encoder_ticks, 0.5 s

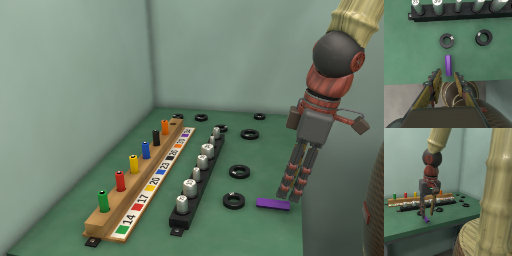R joints -25 0 27 131 -25 13 49, 391 143 864, 21 0 -98, -1 -100 0, 35. Torso joints 165. Camera 419 789 1268, 24 -88 -40, -97 -25 -3
1760,2042,2350,3542,1768,2192,2611,35,165

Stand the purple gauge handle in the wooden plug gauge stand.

1773,2038,2436,3495,1683,2153,2681,14,165
